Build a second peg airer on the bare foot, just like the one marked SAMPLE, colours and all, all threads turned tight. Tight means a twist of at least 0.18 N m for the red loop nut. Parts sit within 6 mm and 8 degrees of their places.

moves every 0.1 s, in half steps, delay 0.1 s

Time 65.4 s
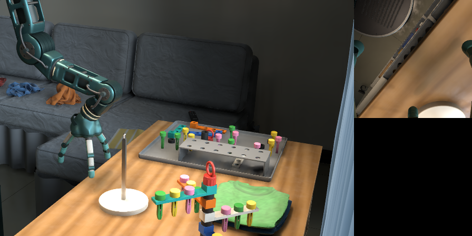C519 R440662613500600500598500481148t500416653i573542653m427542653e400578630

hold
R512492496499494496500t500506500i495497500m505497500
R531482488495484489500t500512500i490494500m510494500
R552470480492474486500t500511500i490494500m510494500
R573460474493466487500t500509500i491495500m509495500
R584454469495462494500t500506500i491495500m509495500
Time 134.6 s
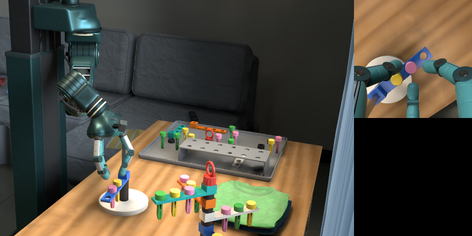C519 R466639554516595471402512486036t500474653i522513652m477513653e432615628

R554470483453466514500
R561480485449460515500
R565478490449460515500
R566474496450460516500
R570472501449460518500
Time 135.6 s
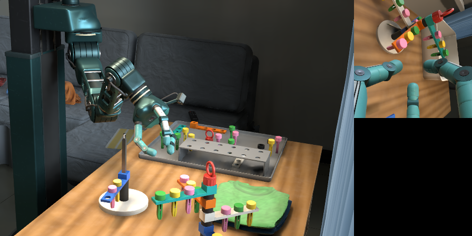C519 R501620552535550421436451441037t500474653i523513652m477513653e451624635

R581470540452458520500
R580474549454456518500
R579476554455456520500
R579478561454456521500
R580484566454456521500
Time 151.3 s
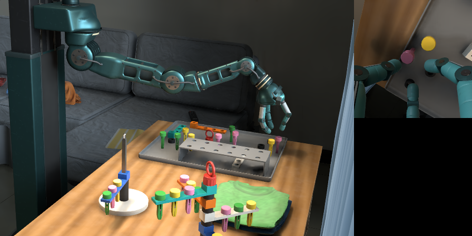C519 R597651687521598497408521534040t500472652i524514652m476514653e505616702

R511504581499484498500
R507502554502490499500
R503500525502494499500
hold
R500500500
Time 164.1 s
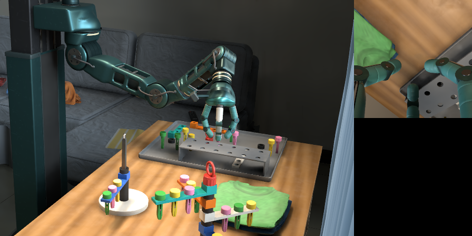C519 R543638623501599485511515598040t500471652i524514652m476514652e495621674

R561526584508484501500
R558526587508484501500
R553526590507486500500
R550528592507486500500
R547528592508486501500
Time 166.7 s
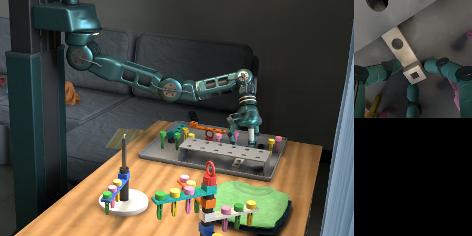C519 R571669675500600500482500598040t500472652i524514652m476514652e503623701

Rt500505500m504498500
Rt500505500i497498500m504497500
Rt500505500i497498500m504497500
Rt500502500i497498501m502499500
Rt500499500i499500501m500500499
Rt500504498i497498498m505497497
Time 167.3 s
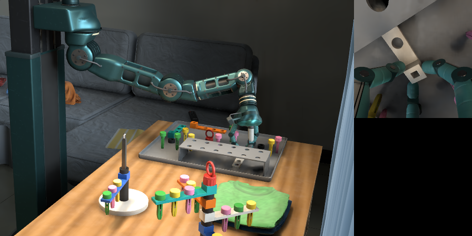C519 R571669675500600500482500598030t500478653i521512653m480512653e503623701

Rt500508497i493496496m510494496
Rt500511496i490494495m512493495
hold
Rt500509496
Rt500507497i493496497m510494496
Rt500506498i494497498m508495497
hold
R500496500
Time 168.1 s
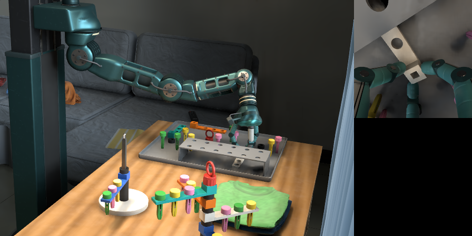C519 R571669675500600500482500598028t500479653i519511652m480511652e503623701

R500482500
R501466502500498500500
R503462508500490500500
R505470516500476500500
R509484526500458500500
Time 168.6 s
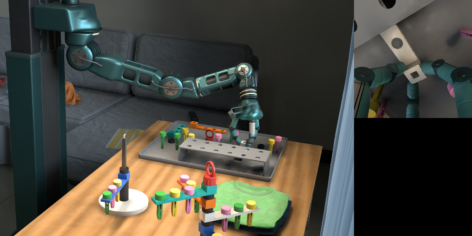C519 R571662676500600500476500597028t500479653i520511652m480511652e504621701

R512496533500444500500
R512500533500438500500
R511500532500438500500t500508496i492496496m510494495
R510496527500440500500t500509496i491495496m511493495
R508490521500446500500m511493495
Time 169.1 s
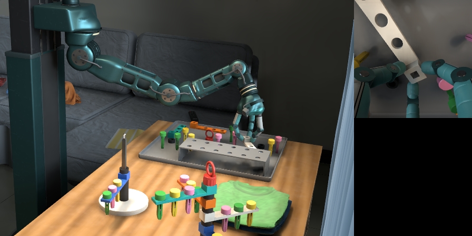C519 R574661684499600500431500572027t500479652i519511652m481511652e502628703

R504474512502466499500i491495496m511493495
R501464504502486499500m511493495
R500472500t500507497i493496497m509493496
R500488500t500506498i494497498m508494497
R500498500m508494497
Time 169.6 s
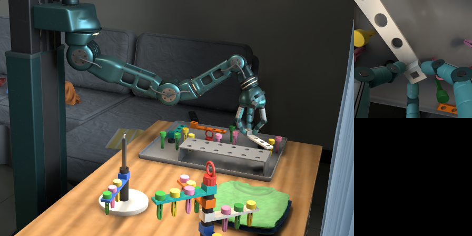C519 R575655687500600500417500556027t500479652i519511652m481511652e502627703

Ri494497497m508494496
Rm508494496
R500494500m508494496e500494500
R500484500t500507497m507494496e500482500
R500470500m507494497e500470500
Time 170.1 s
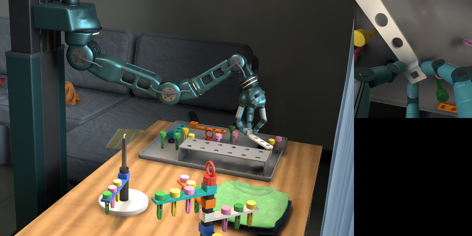C519 R575654687500600500417500556028t500479653i519511652m481511652e502627703

R498460501m507494497e500462500
R498450501m507494497e501454502
R500442500m508494497e503446500
R500446500m508494497e503448500
R500454500m508494497e500454500
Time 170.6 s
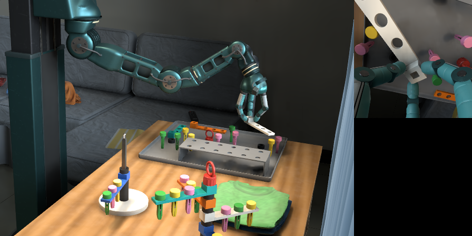C519 R575641687500600500417500556028t500479652i519511651m480511653e502616703

R500458500m508494496e500456500
R500458500m508494496e500456500
R500454500m508494496e500454500
R500452500i494497498m507494497e500454500
R500454500m507494497e500456500
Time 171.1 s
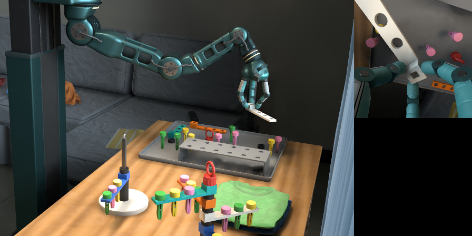C519 R575629687500600500417500556027t500479652i519511651m481511653e502603703

R500458500m507494496e500458500
R500458500m508493496e500458500
R500458500m508493496e500458500
R500456500m507494496e500458500
R500460500m507494496e500460500
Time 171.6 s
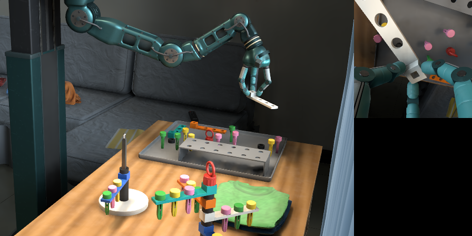C519 R575618687500600500417500556028t500479652i520511652m481511652e502592703

R500462500m507493496e500462500
R500468500m507493497e498466501
R500478500m507493497e497472500
Rm507493497
Rm508493497
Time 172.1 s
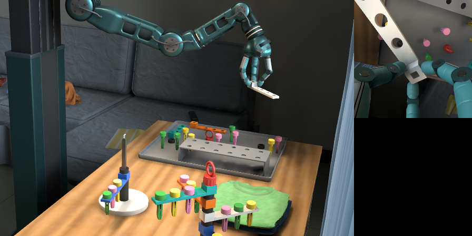C519 R575610687500600500417500556028t500479652i519511652m480511652e502582703

Rm508493497
Rm508493496
Rm508493496
R498498497499502498500m508493496
R497498482500516493500m507493496
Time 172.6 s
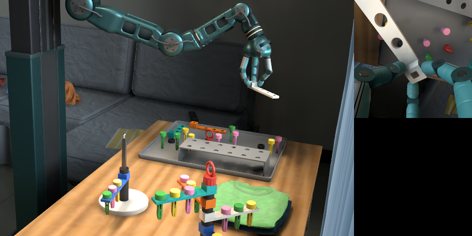C519 R575610687500600500417500556028t500479652i520511652m481511653e502582703

R497500465501534487500m507493496
R497500448500548483500m508493496
R494500437500556480500m508493496
R494500433501560477500t500508497i493496497m509492496
R493500436502560476500t500509496i491495496m510491495
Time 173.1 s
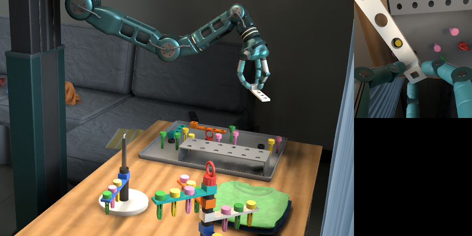C519 R574610675514599498445510583028t500479652i520511652m481511652e500586700

R491502437502560476500m510491495
R489500437504560475500m510491495
R486502436507558475500m511491494
R484502437508558474500m511491494
R483502436510558473500m510491494
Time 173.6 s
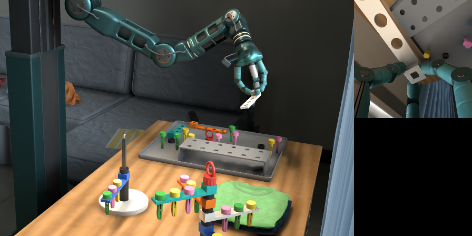C519 R572610657533594489499512599027t500479652i519511652m481511652e497591695

R481502437509556471500m510491495
R479502436510556470500m510491495
R477500438513556471500m510491495
R474500437515554469500m510491495
R473502438515552467500m510491495
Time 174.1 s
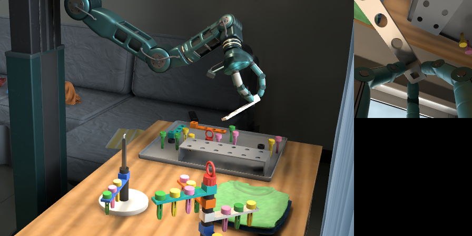C519 R567610640549584477550494586027t500479652i519511652m481511652e494594688

R469504441515552467500m510491495
R468502442516552464500m510491495
R466502443517550463500m510491495
R463502443517548463500m510491495
R461502442518546460500m510491495
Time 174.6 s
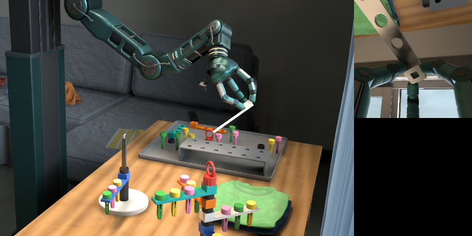C519 R559611624561570462577461551027t500479652i519511652m481511652e488598680

R459502443519544459500m510491495
R456502446521544458500t500508497i493497497m508492496
R455500448520542456500t499509496i492496496m509491495
R452502448522540455500i492496496m510491494
R451502449523540454500i492496496m511491494
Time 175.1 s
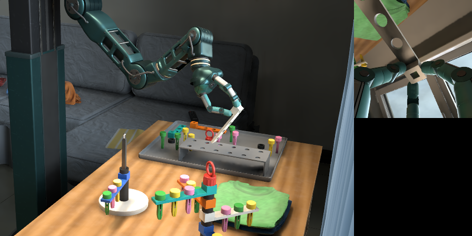C519 R547611609567552447567426511027t500479652i519511651m481511652e478605673

R446502450524540455500t499508497i493497498m509492496
R442502451527538456500t499509496i492496496m510491495
R439502453529538459500i492496497m510491495
R438500456532538459500m511490494
R438500459535536463500i492496497m510491495
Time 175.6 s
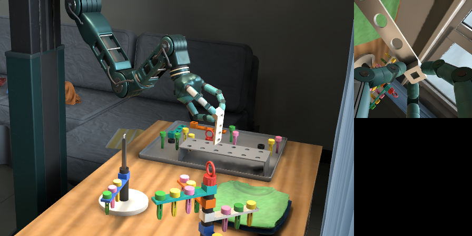C519 R532611595563541434529409471027t500479652i519511651m480511652e466612667

R435500458536536461500m510491495
R433500462537538463500m510491495
R434502467540538466500m510491495
R433500469541538468500i492496497m510491495
R433498472540540471500i492496497m510491495
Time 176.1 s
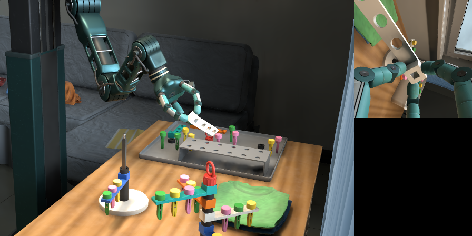C519 R514612585553545428484423439027t500479652i519511651m480511652e455614660

R432498475542540472500i492496497m510491495
R436498477543540474500t499508497i494497498m509492496
R438498479544542478500i493497497m510491495
R440498482544542483500i494497497m509491495
R442498485547544486500i494497497m510491495
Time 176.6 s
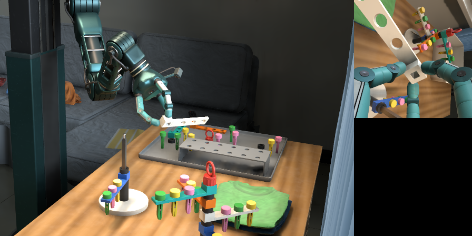C519 R497611579538562432443458430027t500479652i519511652m480511652e446612653

R445500488547542490500m509491495
R450498489549542496500i494497498m509491496
R455498488551540502500i494497498m509491495
R459496491552538507500t499508497i494497498m509491495
R463498493551536510500t499508497m510491495
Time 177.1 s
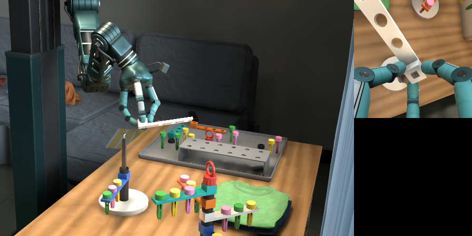C519 R482612577519587455417490446027t500479652i520511652m481511652e442602644

R464498491551534512500m509491495
R467498492551532512500i493497497m509491495
R471498494545528512500t499509496i492497497m510491495
R476498495536522509500t499509496i492496496m511490494
R488500497519514506500t499509496i492496497m510490495
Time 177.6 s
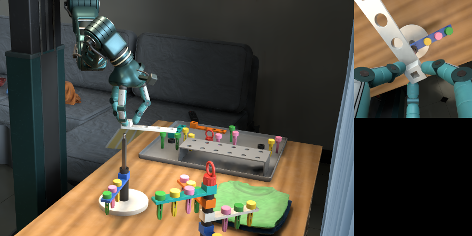C519 R473612576501600496405500470027t500479652i519511652m481511652e441582633

R497500500t499509496i492496497m510491495
R501500502500500500500t499509496i492497497m510491495
Rt499509496i492497497m510491495
Rt499509496i492497497m510491495
R500502500t499509496i492497497m510491495
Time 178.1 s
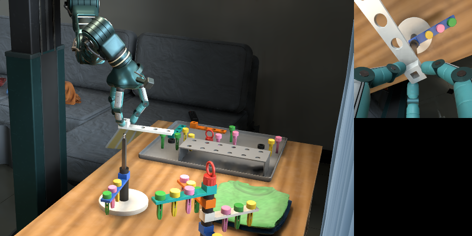C519 R472612576500600501403500474027t500479652i519511652m481511652e441577631

R502508499501500502500t499509496i492497497m510491495
R503516500502502503500t499509496i492497497m510491495
R503524500502502503500t499509496i492497497m510491495
R500530500t499509496i492497497m510490495
R500532500i492497497m510490495
